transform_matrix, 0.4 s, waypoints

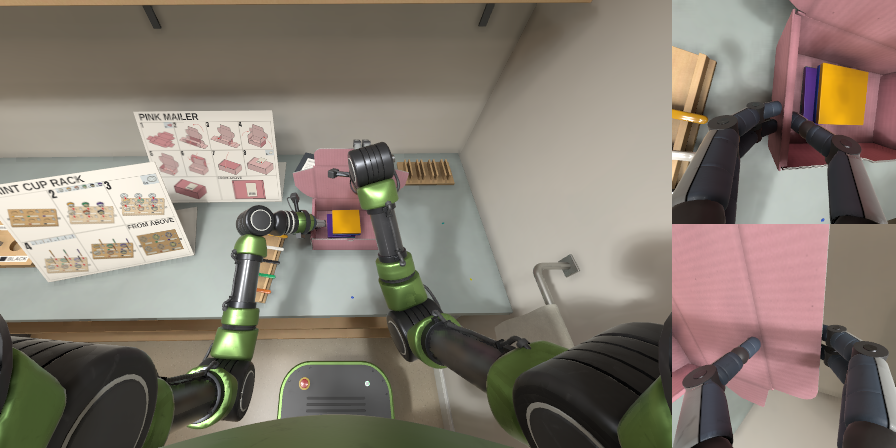R 656 -66 248, 91 0 -42, 42 0 91, 52, tips 0 -35 145, 12 34 146, -12 34 146. L 550 72 64, 42 -23 -88, 1 -97 26, 5, tips 0 10 144, 12 -10 145, -12 -13 145. Base. Head 0 58. Camera 103 0 800, 53 0 -85, 0 -100 0
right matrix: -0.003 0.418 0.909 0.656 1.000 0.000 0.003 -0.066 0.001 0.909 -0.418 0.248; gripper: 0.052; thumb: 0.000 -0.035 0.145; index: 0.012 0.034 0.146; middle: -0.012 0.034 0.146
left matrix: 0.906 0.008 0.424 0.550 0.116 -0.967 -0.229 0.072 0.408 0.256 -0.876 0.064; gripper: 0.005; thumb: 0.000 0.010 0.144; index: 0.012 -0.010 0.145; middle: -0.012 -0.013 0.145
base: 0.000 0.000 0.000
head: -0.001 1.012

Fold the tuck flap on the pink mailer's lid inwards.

right matrix: -0.002 0.155 0.988 0.647 1.000 0.001 0.002 -0.066 0.000 0.988 -0.155 0.245; gripper: 0.053; index: 0.012 0.034 0.147; middle: -0.012 0.035 0.146
left matrix: 0.905 0.008 0.425 0.550 0.118 -0.965 -0.233 0.072 0.408 0.261 -0.875 0.064; gripper: 0.000; thumb: 0.000 -0.009 0.134; index: 0.012 0.005 0.138; middle: -0.012 0.005 0.138
